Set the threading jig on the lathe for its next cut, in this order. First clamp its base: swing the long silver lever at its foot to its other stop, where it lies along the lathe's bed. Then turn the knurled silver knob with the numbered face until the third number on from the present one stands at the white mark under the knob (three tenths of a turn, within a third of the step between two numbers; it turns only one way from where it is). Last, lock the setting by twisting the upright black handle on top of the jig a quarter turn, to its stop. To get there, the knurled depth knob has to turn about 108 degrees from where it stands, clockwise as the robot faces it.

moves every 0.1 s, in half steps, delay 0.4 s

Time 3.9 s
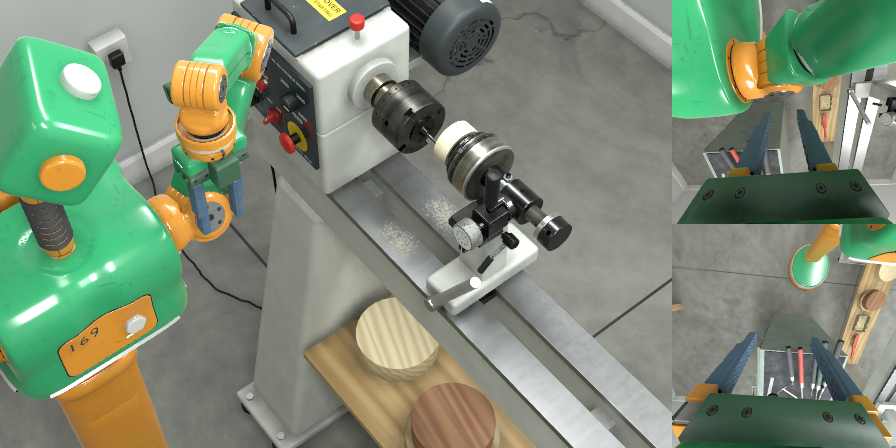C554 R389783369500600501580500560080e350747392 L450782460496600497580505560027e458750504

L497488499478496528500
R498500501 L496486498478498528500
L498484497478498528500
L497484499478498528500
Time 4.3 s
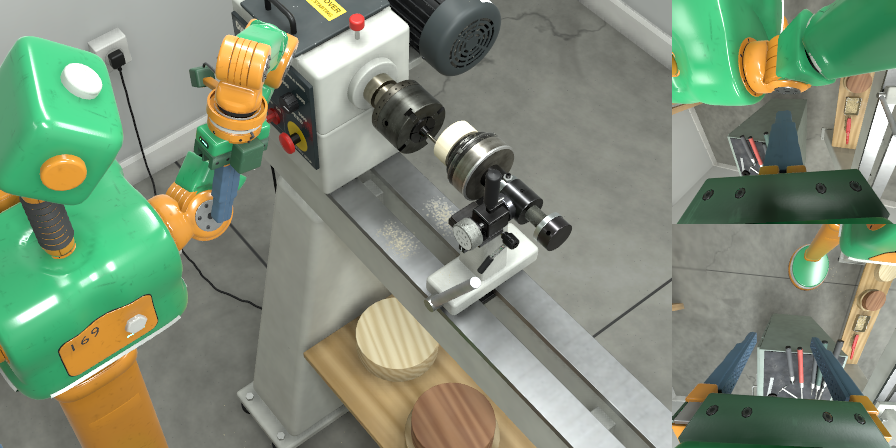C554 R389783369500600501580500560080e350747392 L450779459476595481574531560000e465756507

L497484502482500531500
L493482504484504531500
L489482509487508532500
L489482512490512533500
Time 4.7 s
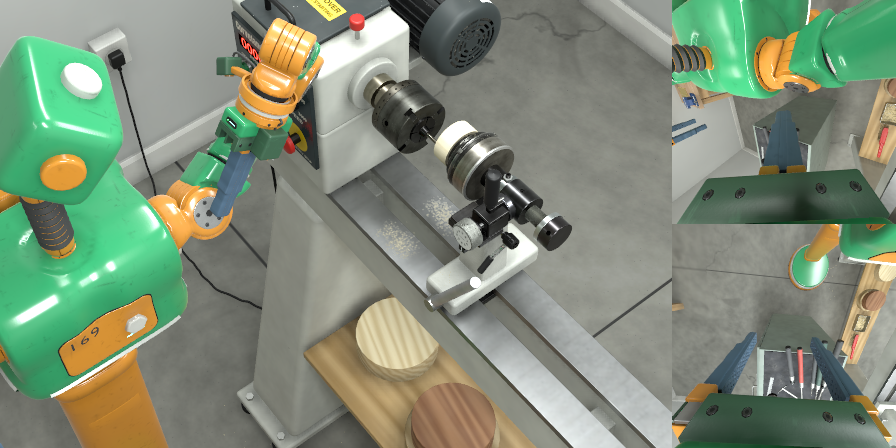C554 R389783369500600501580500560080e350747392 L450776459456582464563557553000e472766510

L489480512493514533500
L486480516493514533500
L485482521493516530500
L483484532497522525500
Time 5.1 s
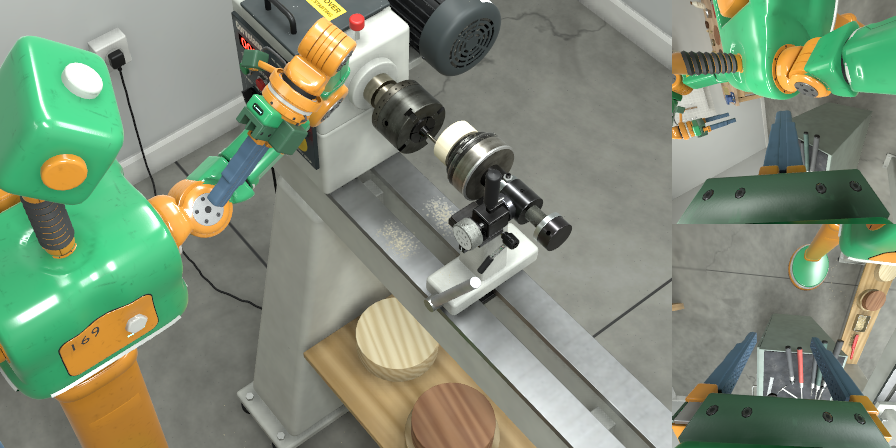C554 R389783369500600501580500560080e350747392 L449772461436565458548576543000e479777509

L476488544504528521500
L472492553508530516500
L472498560509532511500
L477508564511534502500
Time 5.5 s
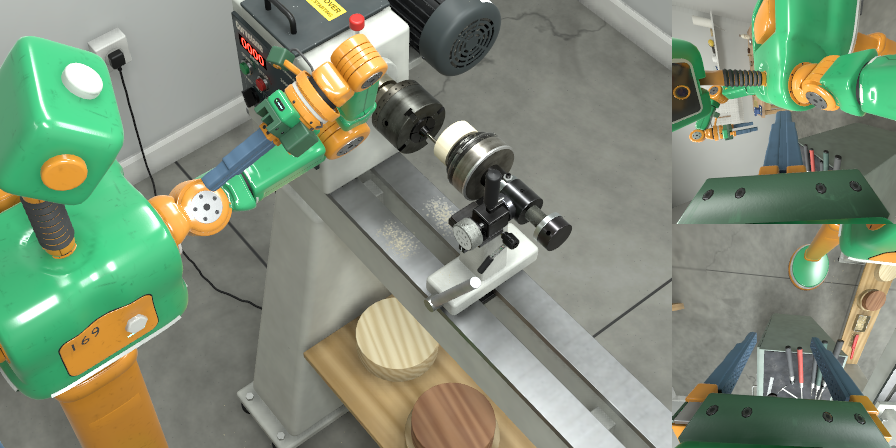C554 R389783369500600501580500560080e350747392 L447768465418545464533588534000e486787503

L482520568515534493500
L485530569515532486500
L490536566514530481500e510510479
L498540560515528479500e521514451
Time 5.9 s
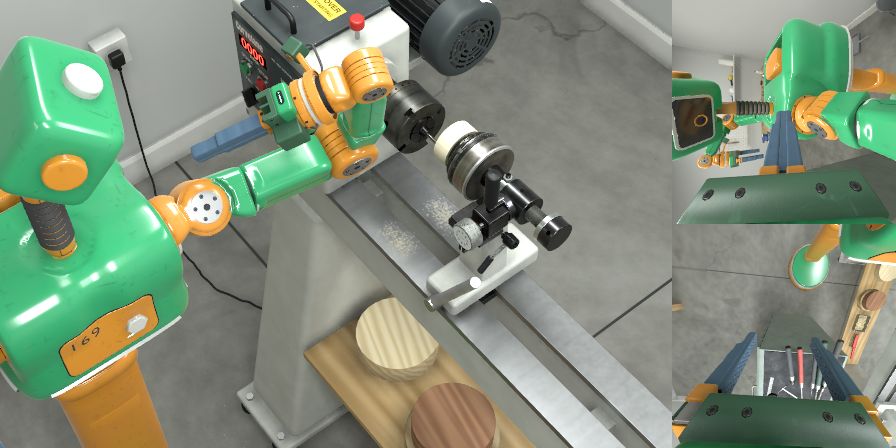C554 R389783369500600501580500560080e350747392 L442767477408537486531589532000e489792499

L509544551514528474500e525512432
L520548542513528473500e520510431
L525548536513526473500e515510434
L530544528513526475500e510512427
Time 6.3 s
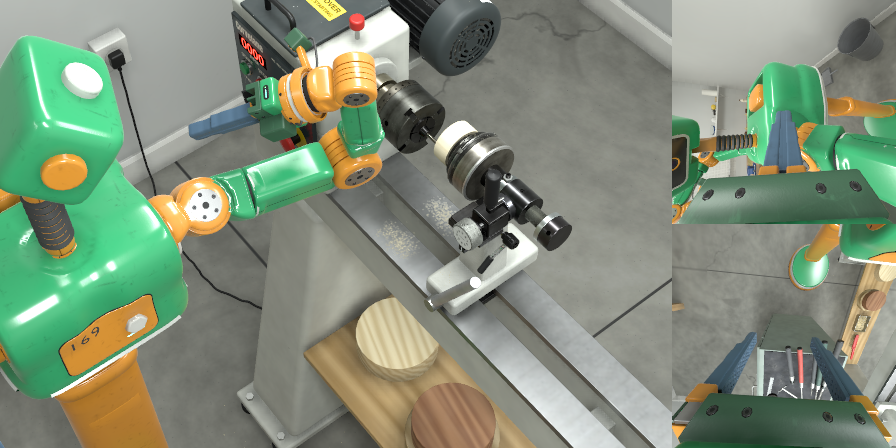C554 R389783369500600501580500560080e350746392 L441773491412547510548582532000e491794496

L539542520511530476500e505512419
L545538512512530478500e498514418
L548534505514530477500e492520420
L549532499515530479500e482520416
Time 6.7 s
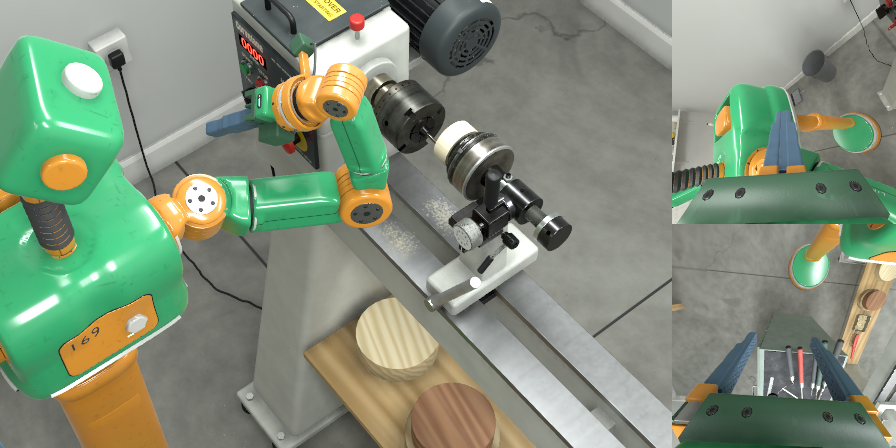C554 R389783369500600501580500560080e350746392 L446784499427561531568567529000e495797482

L552528496513528480500e477522422
L554526492513528480500e470524427
L555524489516528480500e462530429
L557526485517528478500e456534438
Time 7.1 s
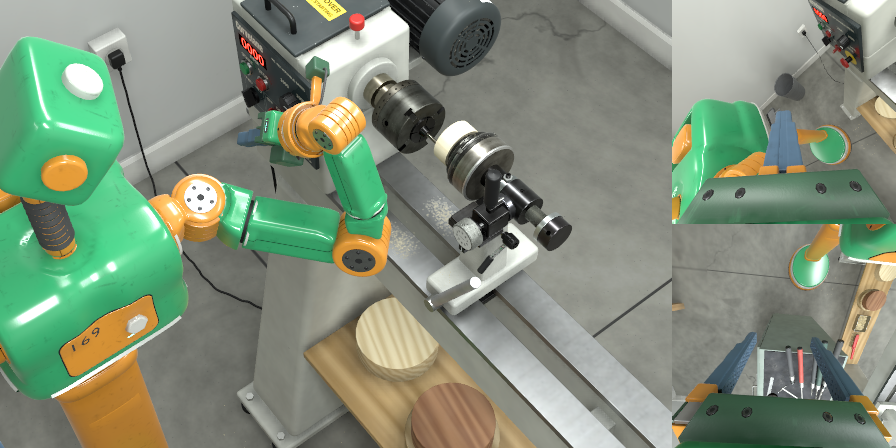C554 R389783369500600500580500560080e350747392 L456792501447567552583553517000e494801464

L558526482514528477500e456536450
L559528481513526475500e453536459
L563530479511522472500e454540468
L564534478510522470500e451542475
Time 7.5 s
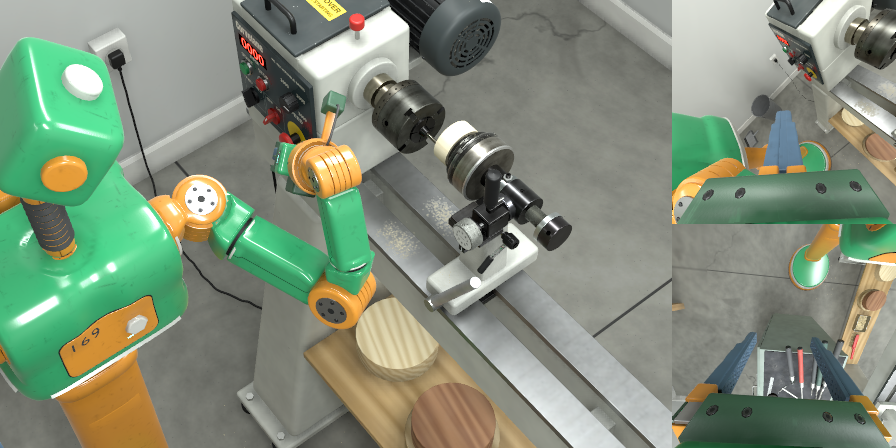C554 R389783369500600500580500560080e350747392 L469797498469566569592539504000e488806448

L564534478510522470500e447542479
L563534479507522470500e444538483
L564538481503520467500e443536489
L566540484500520467500e444534493
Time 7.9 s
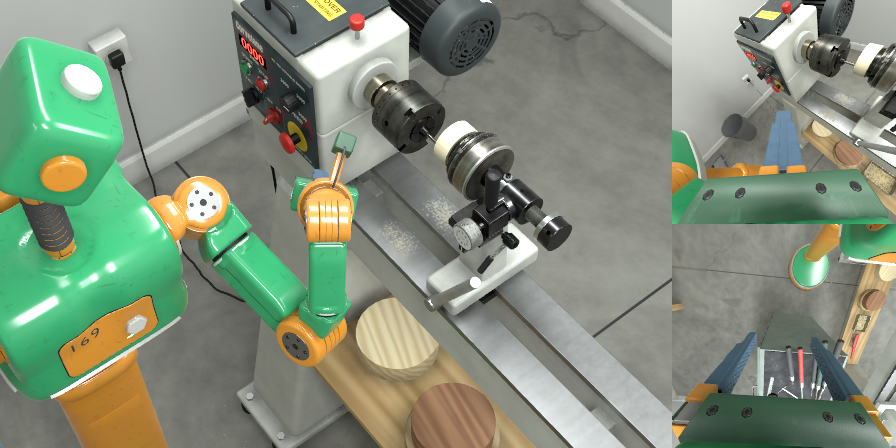C554 R389783369500600501580500560080e350746392 L482804493495562579597521490000e478815439

L564540485499520465500e446534501
L564542485497520466500e455538515
L564544485496520467500
L560550483493522471500e467548545
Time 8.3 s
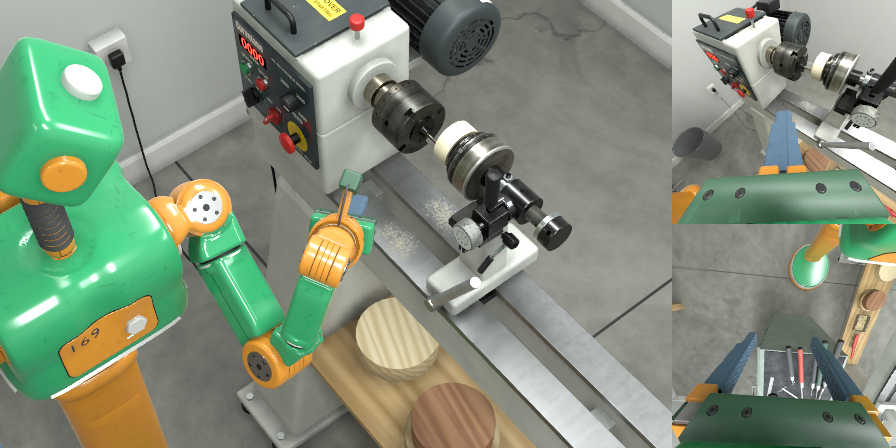C554 R389783369500600501580500560080e350747392 L496812488520556580597499476000e466824436

L556558483491528475500e464546551
L553564483488532481500e457542551
L548566482488532484500e460538564
L537554484490526488500e469530563
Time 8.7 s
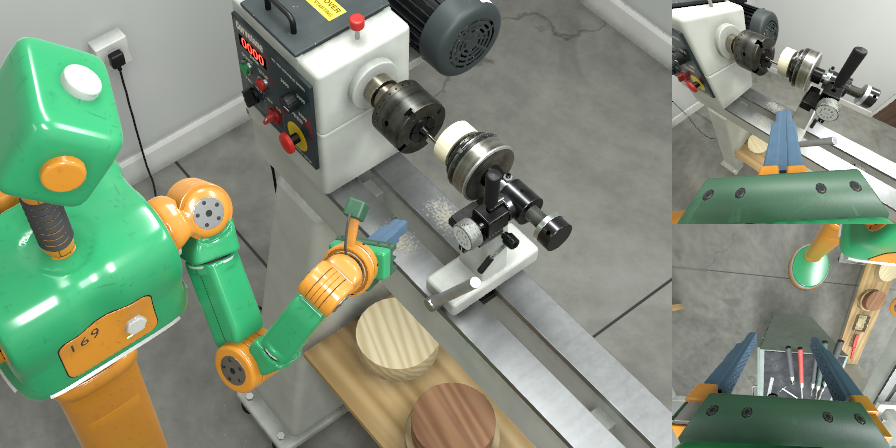C554 R389783369500600501580500560080e350747392 L510822484544550575590475464000e456832439

L524538489493520493500e479518544
L513522494495512496500
hold
hold
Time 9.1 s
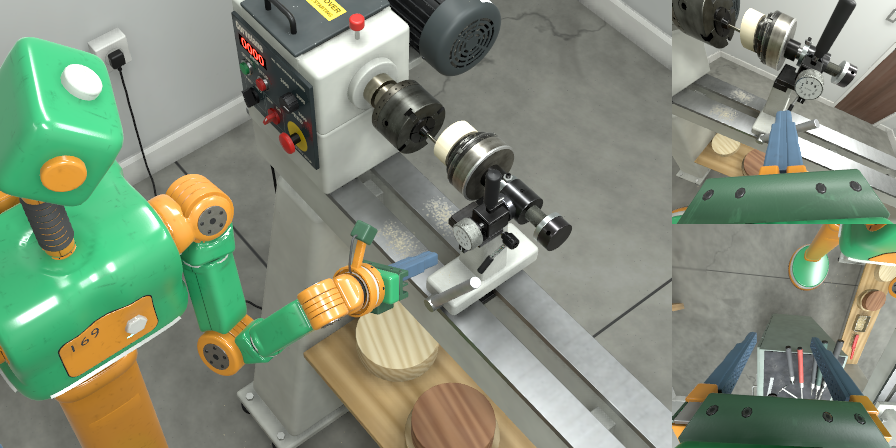C554 R389783369500600501580500560080e350747392 L520836480564548560576460449000e447841451

hold
hold
L499500503
L502502503
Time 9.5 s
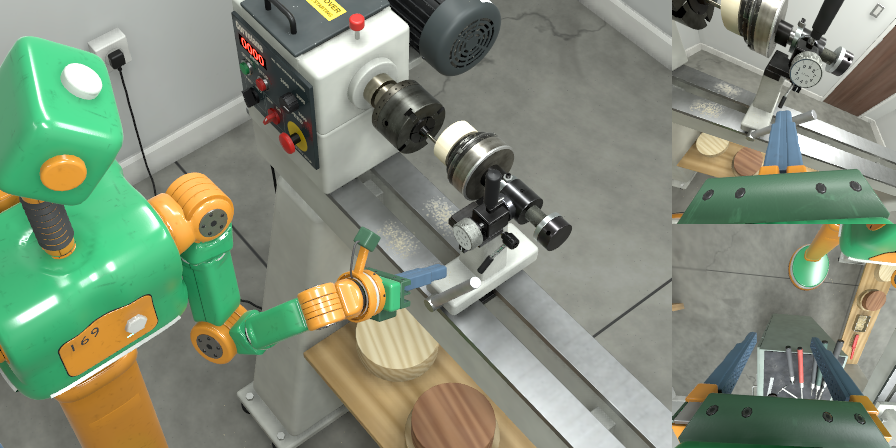C554 R389783369500600501580500560080e350746392 L523840478570547554572457445000e444844457

L510506508
L520512513499500498500
L537522521
L550530523496500498500
L553532509
L549532488
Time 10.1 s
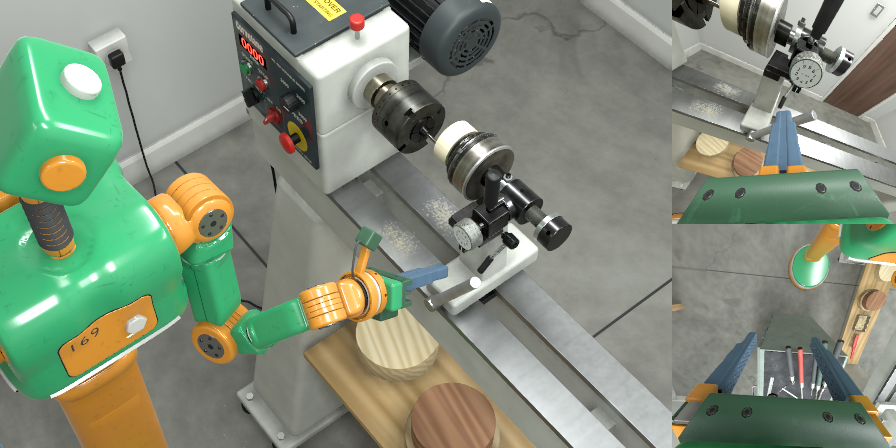C554 R389783369500600501580500560080e350746392 L524840479570547554572457445000e444844457

L546534464
L548540448
L549544443
L547550444
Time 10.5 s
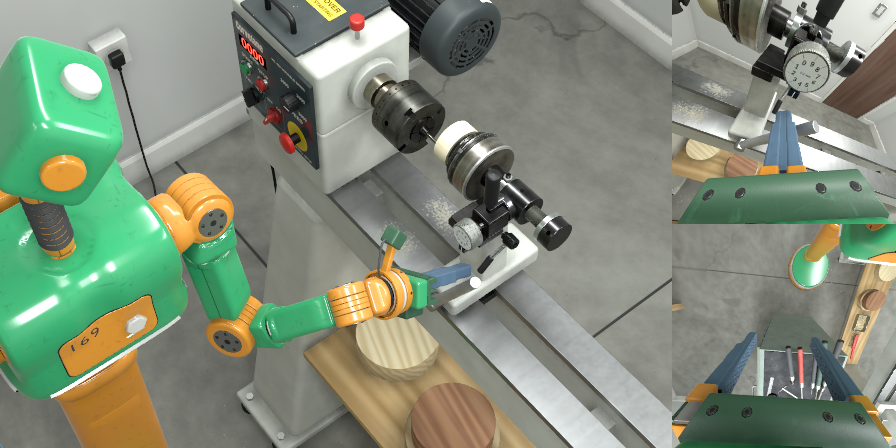C554 R389783369500600501580500560080e350746392 L534846482570547553571455447000e450844460

L543552452
L535550459
L525546468
L515540476
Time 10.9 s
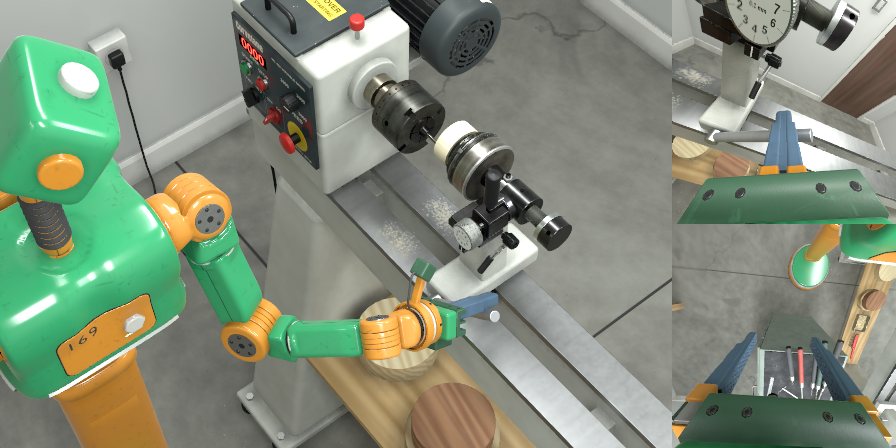C554 R389783369500600500580500560080e350746392 L543854473570547554572455447000e456841455

L510534482
L506526487
L505520490
L505520490
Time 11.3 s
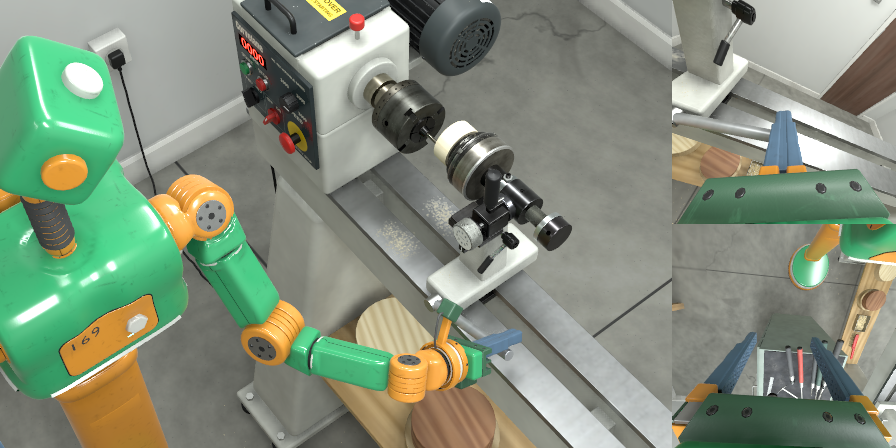C554 R389783369500600500580500560080e350746392 L551865464570547554572455447000e463837452

hold
hold
L505514492
hold
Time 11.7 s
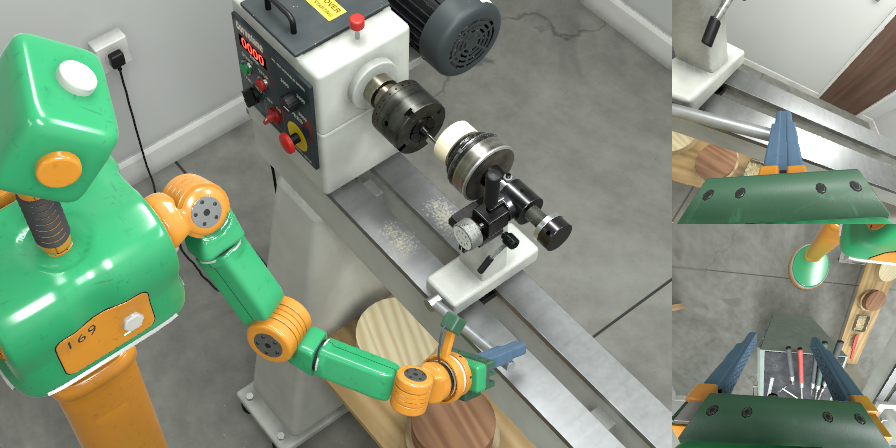C554 R388783370500600500580500560080e350746392 L553869463570547554571454447000e466835452

L503510493
L502500492
L498486494497500499500
L486460500498500494500e475516506
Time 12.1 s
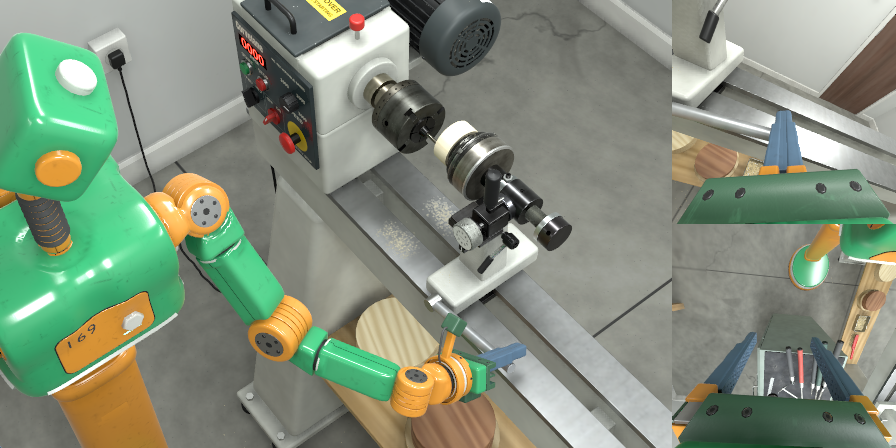C554 R388783370500600500580500560080e350746392 L553870462570548553571454447000e466835451

L470436512499498487540e461524513
L453424527498494475540
L443420541498492468540
L442420544498492463540
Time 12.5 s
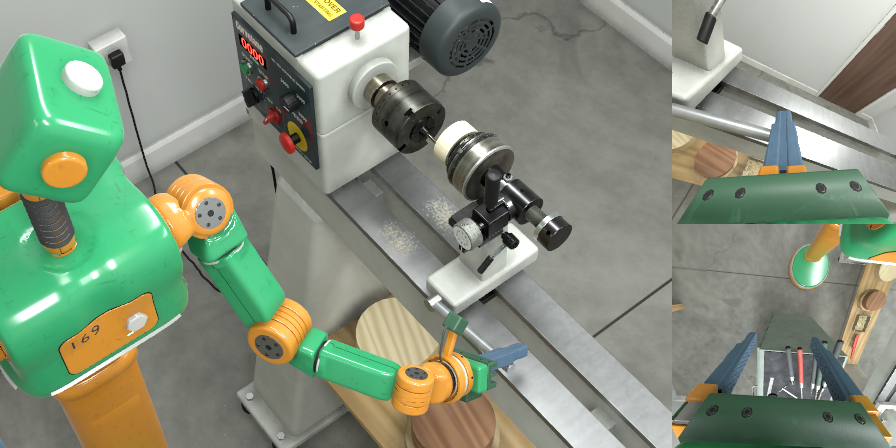C554 R390783370499600500580500560080e350747392 L553868461570548552571454447000e465836451

L443422541500492462534
L443422537500492462500
L443422534501492464500
L444422535501490464500e459508529
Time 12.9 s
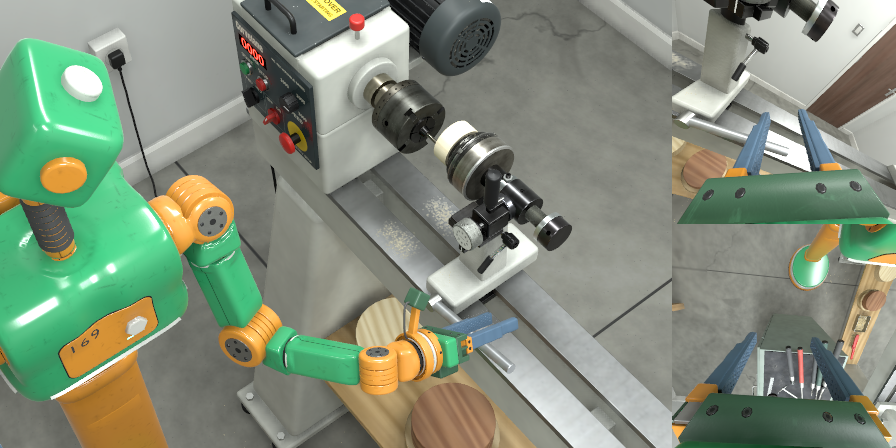C554 R389783369500600501580500560080e350746392 L543852467577535554563440450051e454842455

L447428536500492467500e466506529
L457446530500494474500e475502521
L472466520499494484500
L486484511499496491500
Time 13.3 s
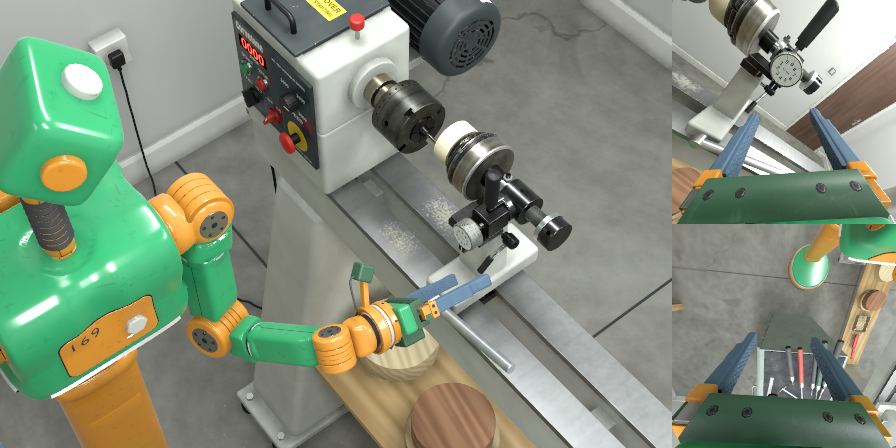C554 R389783369499600501580500560080e350746392 L532836474581515557547425453075e442845460

hold
hold
hold
hold
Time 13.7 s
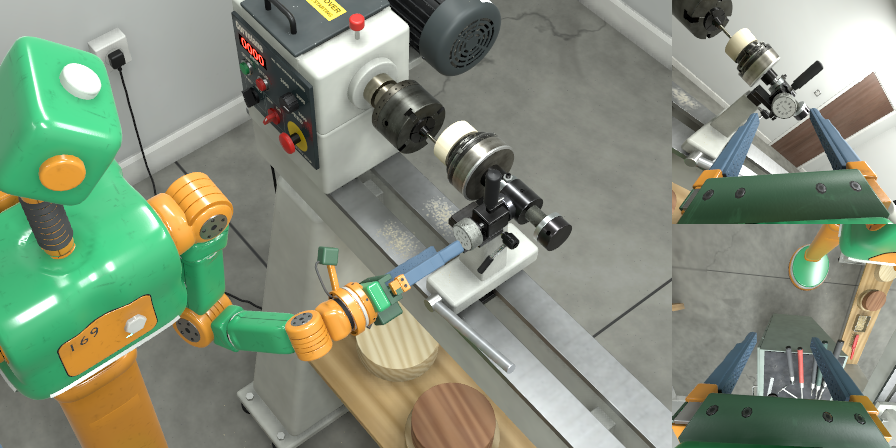C554 R389783369500600501580500560080e350747392 L524826479580503560536418455075e436846465

hold
L499500506
L499500506
hold
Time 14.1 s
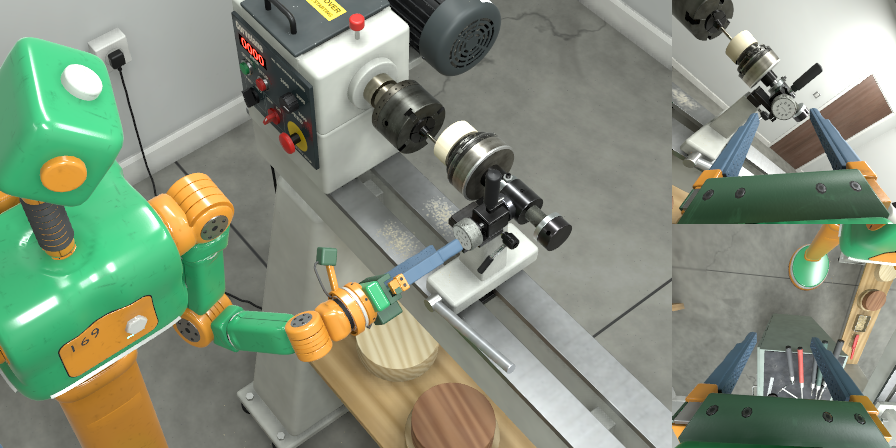C554 R389783369500600501580500560080e350747392 L524825479580502560536418455075e436846465

hold
L503500505500500500491
L509500511
L519500519
L528500525502500499500
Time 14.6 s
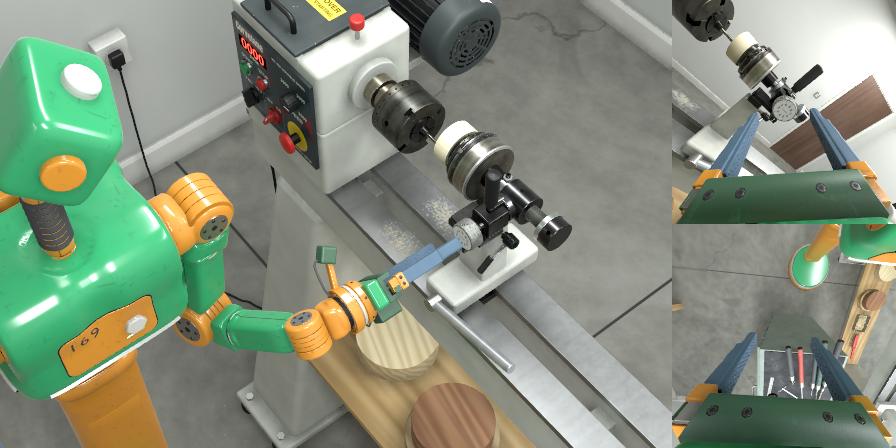C554 R389783369500600501580500560080e350747392 L524825480580502561536418455075e436846465

L531500526
L529500527
L522500519500500500500
L513500513
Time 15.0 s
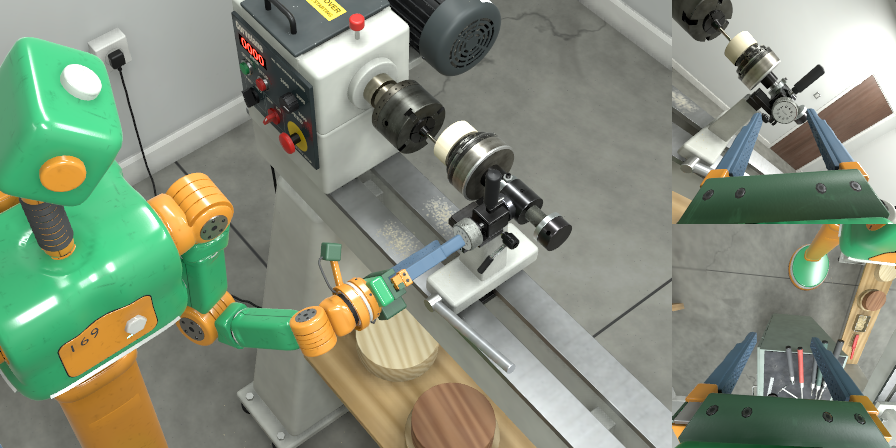C554 R389783369500600501580500560080e350747392 L526825482579502561536418455066e437846466

hold
hold
L498500501
L498500501500500500460
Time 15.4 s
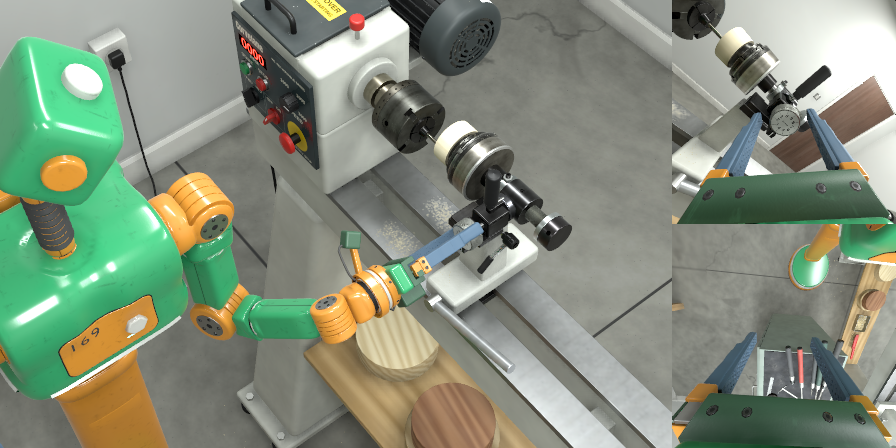C554 R389783369500600501580500560080e350747392 L533825487579501561535418455066e442846468

L498500501500498500460
L498500501500500500460
L498502504500500500460
L498502504500500500490
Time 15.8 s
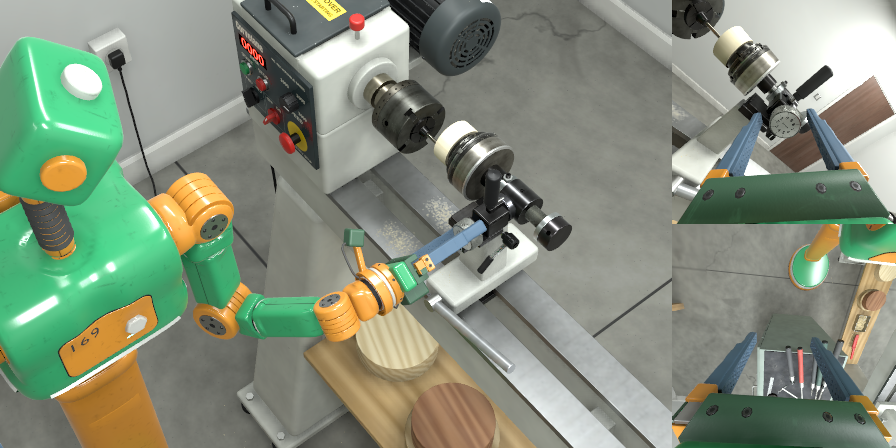C554 R389783369500600501580500560080e350747392 L533825487579501561535418455066e443846468

L498502504500500500490
L499502503506500506490
L498502501519500514500
L498500501538500530500
L500500500563500550500e511500517
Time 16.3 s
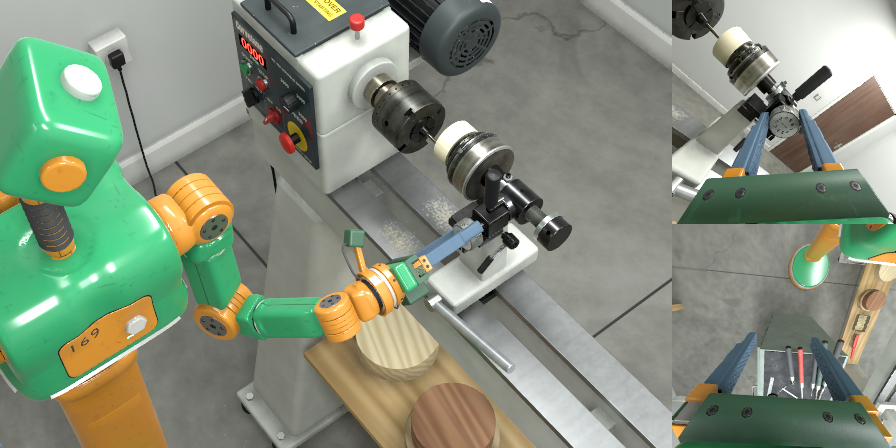C554 R389783369500600501580500560080e350747392 L533825487579500561535418455044e443846468

L500500500579500561500
L500502500584498565500
L500502500585498567500
L500502500585498567500e515498519
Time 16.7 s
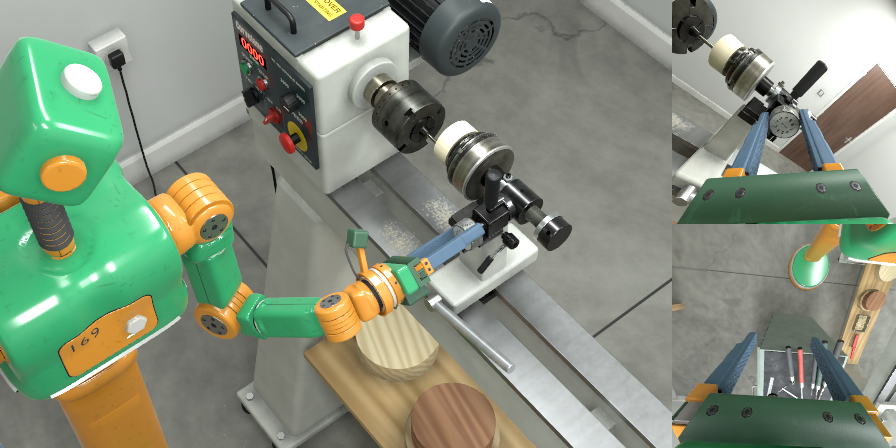C554 R389783369500600501580500560080e350747392 L534825487579500561544431443044e444846469

L500504500585498567500
L498504501585498567500
L498504501574498557500
L498504504551498539500
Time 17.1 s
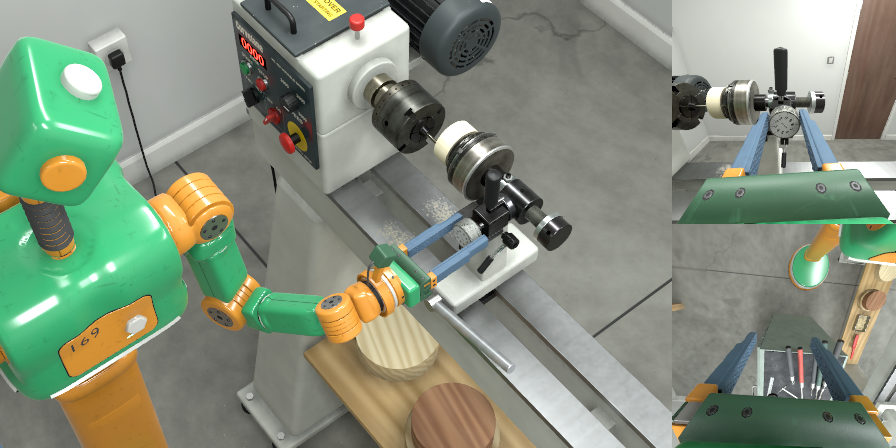C554 R389783369500600501580500560080e350747392 L534824486579500561561500421044e446846472

L498504504528498522500
L498502504513498509500
L496502505504498502500
hold
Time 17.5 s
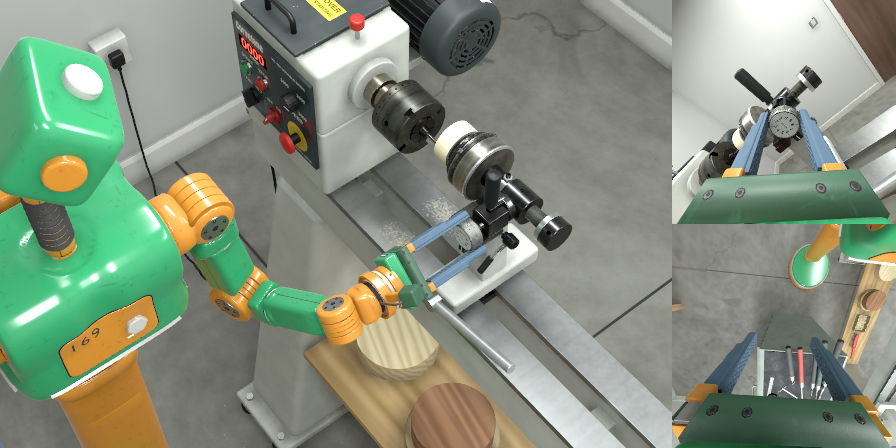C554 R389783369500600501580500560080e350746392 L535825486580500560544569442044e449846476

hold
L499500503500500500500
hold
hold
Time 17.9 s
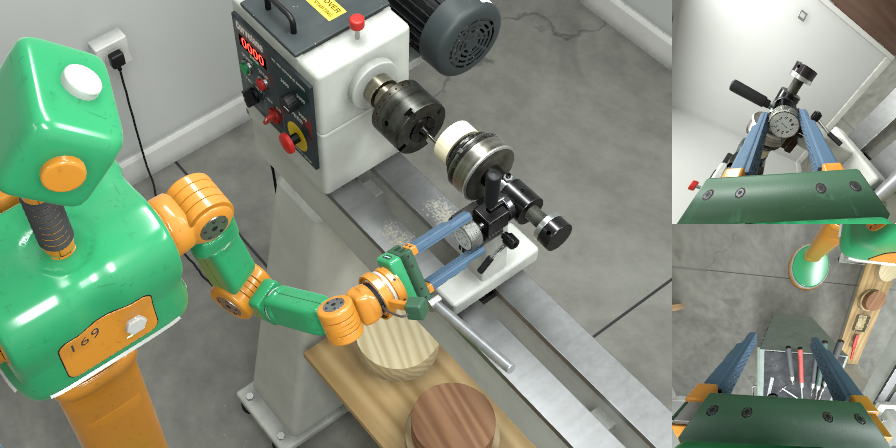C554 R389783369500600501580500560080e350746392 L535825485580500560536580452044e449845476

hold
hold
hold
hold
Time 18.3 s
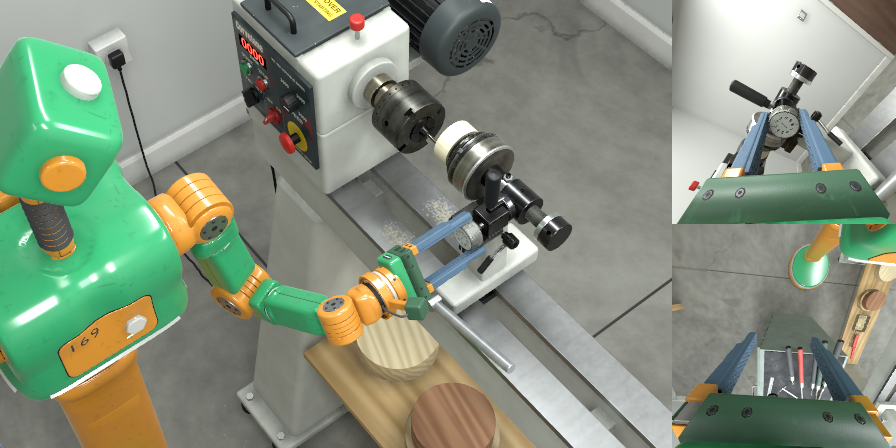C554 R389783369500600501580500560080e350746392 L535825485580500560536580452044e449845476

hold
L499500503500500500513
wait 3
L497500499500500500515
L487500494
L475496490500498500500
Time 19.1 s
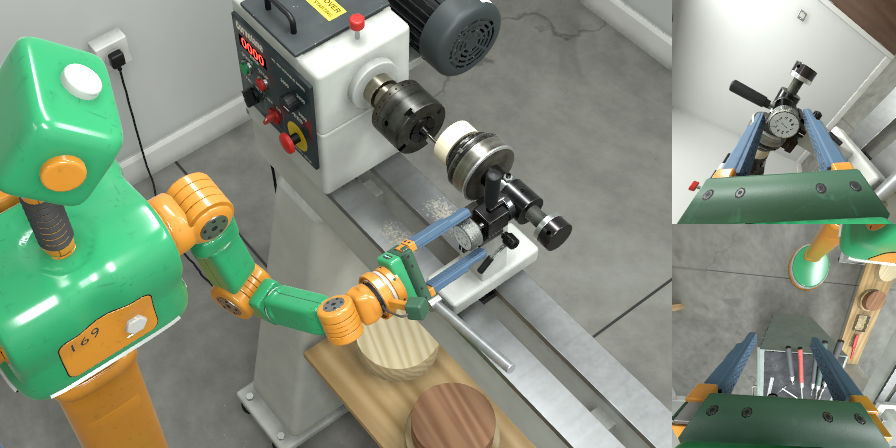C554 R389783369500600501580500560080e350746392 L535825486580500560536580452057e449845477

L465488482498496501500
L462478477494494502500
L470464483484488501500
L483450492474484500500
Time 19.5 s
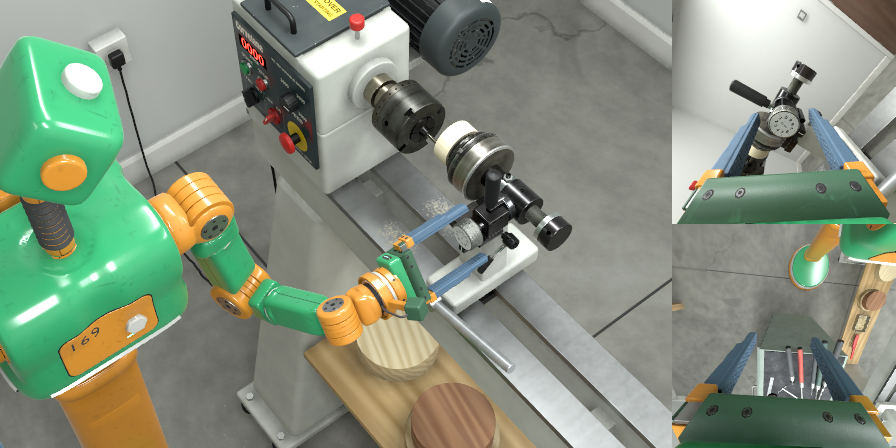C554 R389783369500600501580500560080e350746392 L534825485580501560536580452072e449846476

L490446499468482502500
L491444501468482502500
L492442503468482502500
L492442503468482499500
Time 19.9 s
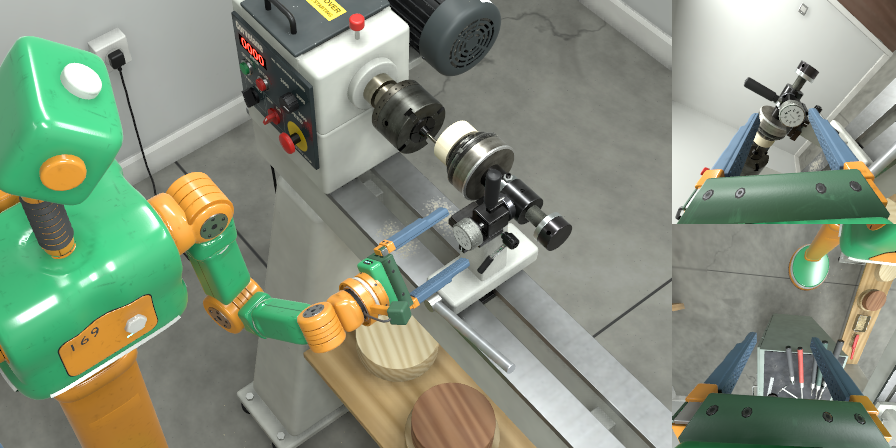C554 R389783369500600500580500560080e350746392 L527820481577505564537578449072e448846469

L489440502468480499500e553422426
L491442501469480500500e539410423
L493446500468482502500e532404435
L497456502468482499500e525406453
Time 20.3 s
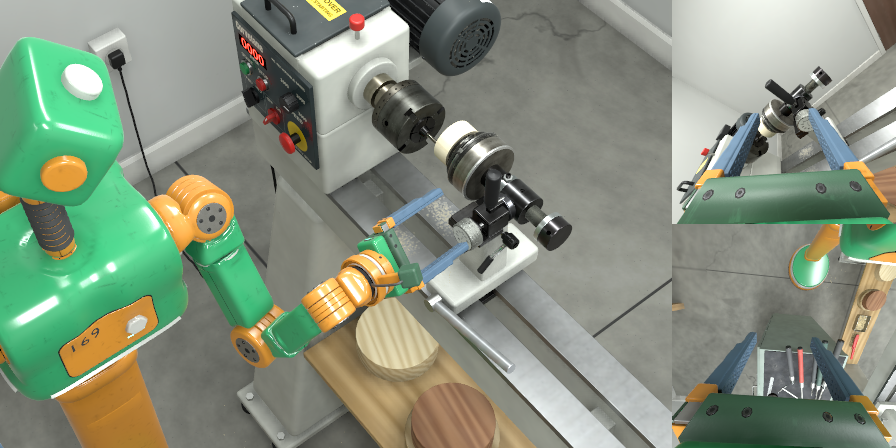C554 R389783369500600500580500560080e350746392 L526809480568523570543565437072e461838450

L508476512468482499500e519420471
L516498518468482499500
L522512524468482502500
L526518526468482502500e526448507
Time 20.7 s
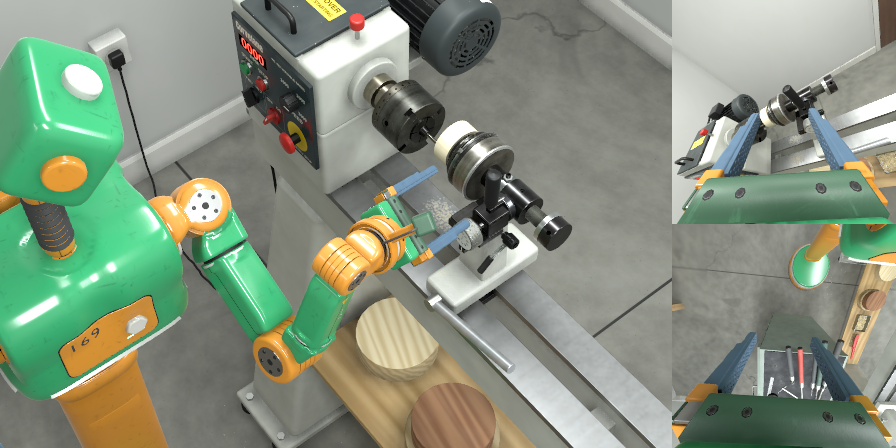C554 R389783369500600501580500560080e350747392 L524797479557542571551549430072e470818435

L527522523468482499500e523450509
L527522521468482499500
L526520522467482500500
L526520522467482500500e525452529
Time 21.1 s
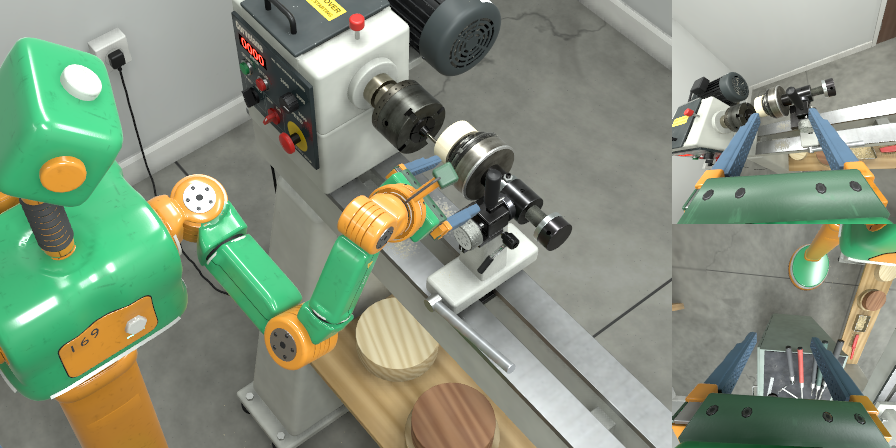C554 R389783369500600501580500560080e350746392 L527795482547559566561532427072e476803432

L526520522468482499500e521452529
L525516520471484499500
L519512514478488500500
L510508508486492500500
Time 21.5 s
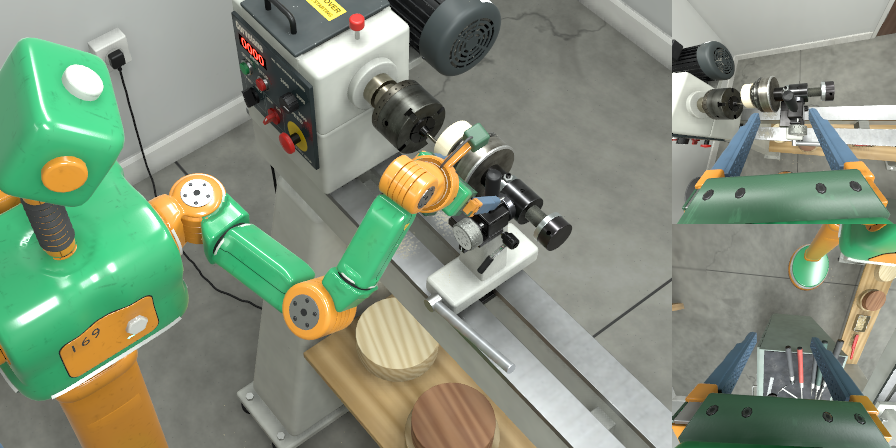C554 R389783369500600501580500560080e350747392 L533799486538575555570515431072e482793436

L502504503
L498500501
hold
hold
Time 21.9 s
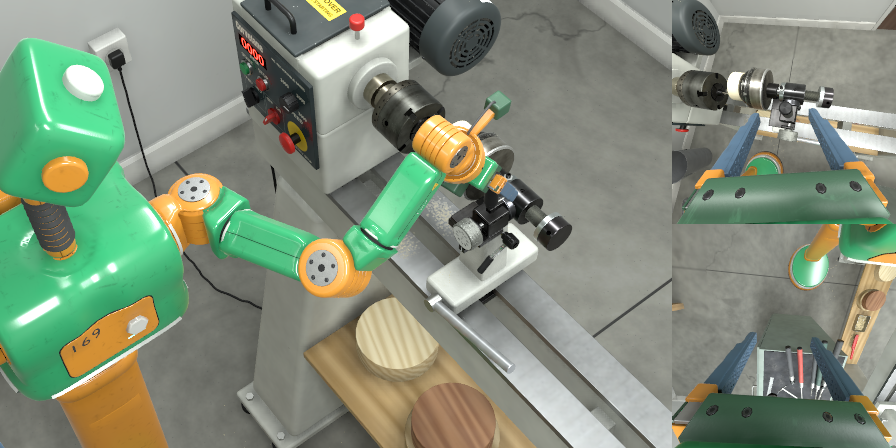C554 R389783369500600501580500560080e350747392 L539803490531585542578502438072e487784443

hold
L498500504500500500474
L500504504
L502512506
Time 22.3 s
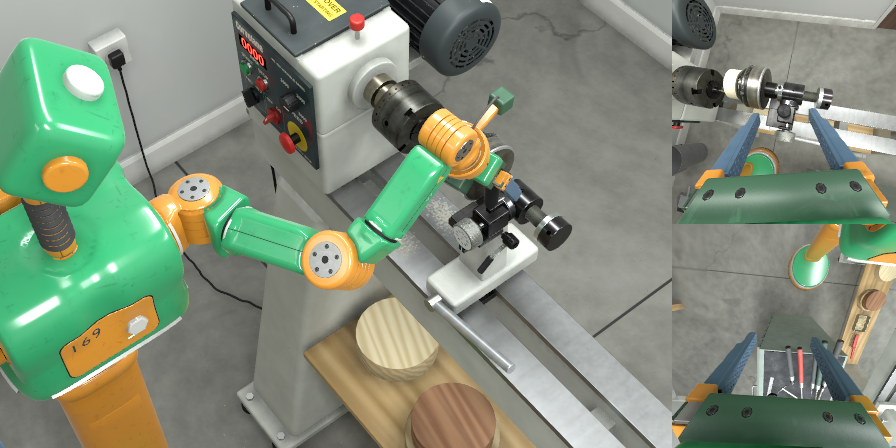C554 R389783369500600501580500560080e350747392 L540804490531586540579500439072e487783445

L504522510499500498500
L509530513
L510534515501500497500
L507534515
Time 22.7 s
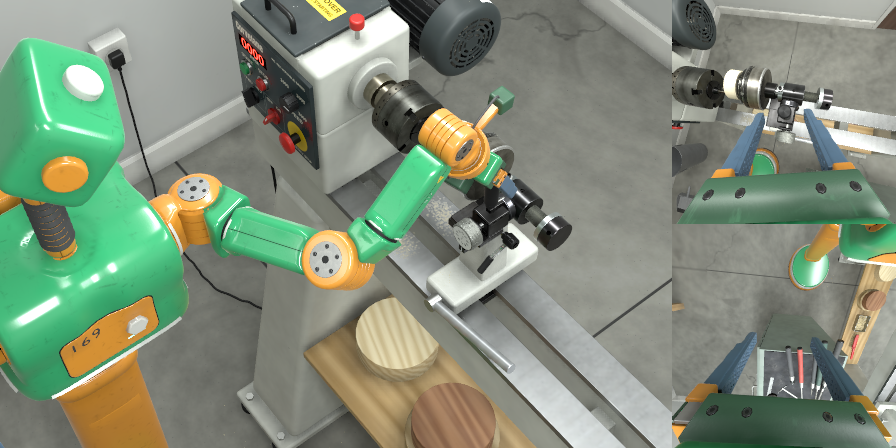C554 R389783369500600501580500560080e350747392 L540804490531586540579500439047e487783445

L506526510
L503514508
L499506503
hold
